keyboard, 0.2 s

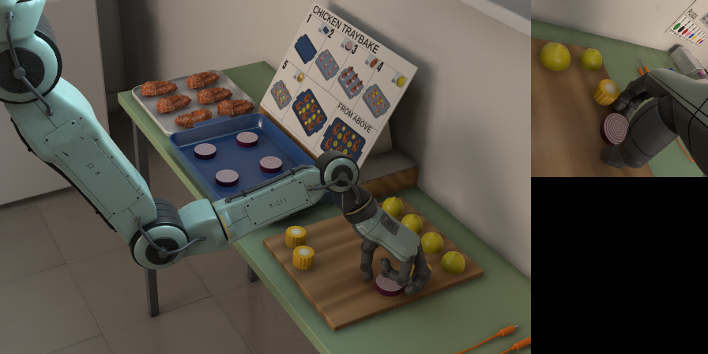R 269 1014 1146, 0 100 0, 94 0 -35, 65, tips 19 14 149, 31 97 150, 9 98 150, -13 48 80. Base. Camera 1900, 1 56 83, 100 -2 0

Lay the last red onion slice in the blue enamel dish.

> f1
